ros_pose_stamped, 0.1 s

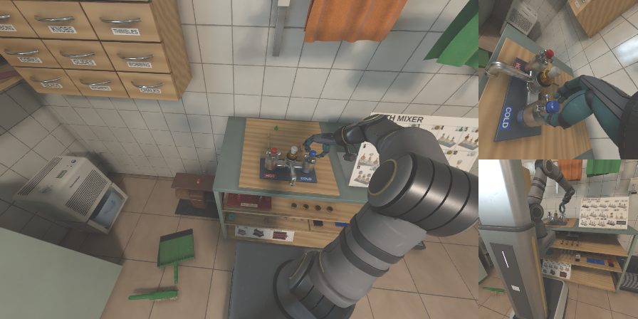R 485 -78 905, 8 1 -100, 57 82 5, 33, tips 13 17 104, 18 62 105, 3 62 105. Base. Camera 16 165 1405, 63 6 -77, 9 -100 0
pose: {position: {x: 0.4850, y: -0.0777, z: 0.9050}, orientation: {x: 0.302, y: 0.952, z: 0.015, w: 0.038}}
gripper: {position: 0.0329}
thumb: {thumb_x: 0.0126, thumb_y: 0.0167, thumb_z: 0.1042}
index: {index_x: 0.0180, index_y: 0.0621, index_z: 0.1049}
middle: {middle_x: 0.0033, middle_y: 0.0622, middle_z: 0.1054}
base: {forward: 0.0000, left: 0.0000, turn_left: 0.000}

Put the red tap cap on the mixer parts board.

pose: {position: {x: 0.4849, y: -0.0740, z: 0.9206}, orientation: {x: 0.304, y: 0.952, z: 0.014, w: 0.036}}
gripper: {position: 0.0371}
thumb: {thumb_x: 0.0126, thumb_y: 0.0152, thumb_z: 0.1042}
index: {index_x: 0.0175, index_y: 0.0638, index_z: 0.1049}
middle: {middle_x: 0.0033, middle_y: 0.0645, middle_z: 0.1054}
base: {forward: 0.0001, left: 0.0001, turn_left: 0.000}
